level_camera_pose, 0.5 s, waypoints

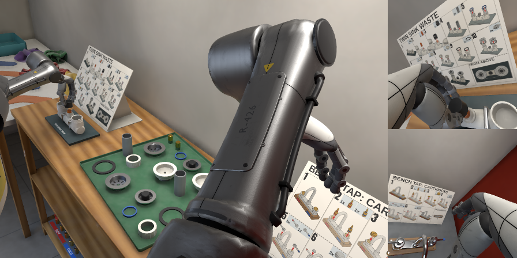R 176 354 446, 0 100 0, 99 0 14, 104, tips 9 -10 133, 25 112 135, 7 113 135, -11 113 131. L -515 705 1373, 0 100 0, -32 0 -95, 24, tips 15 -29 134, 26 -69 136, 7 -69 135, -11 -47 60. Base. Camera 843, 3 51 86, 100 -5 0
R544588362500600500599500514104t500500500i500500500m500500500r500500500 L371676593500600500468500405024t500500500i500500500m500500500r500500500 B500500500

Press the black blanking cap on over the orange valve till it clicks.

L371678593500600500468500405010t503477493i498514495m500509497
